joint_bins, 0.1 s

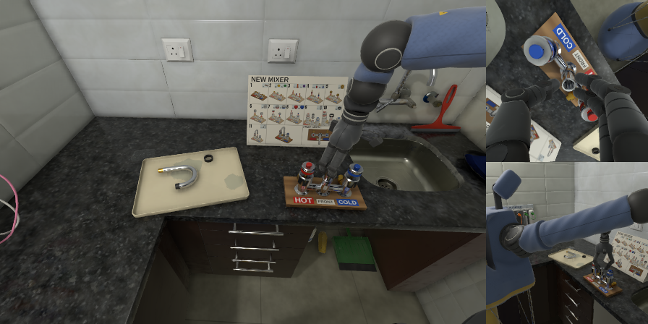R joints 129 57 -127 130 -75 14 28, 576 -350 139, 0 0 -100, -63 77 0, 25, tips 0 -24 176, 15 23 178, -15 23 178. Torso joints 659. Base. Head -6 44. Camera 137 -16 618, 71 -7 -70, -10 -99 0

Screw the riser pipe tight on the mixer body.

128 128 129 128 128 128 92 42 128 128 128 128 128 128 128 128 128 128 128 128 128 128 128
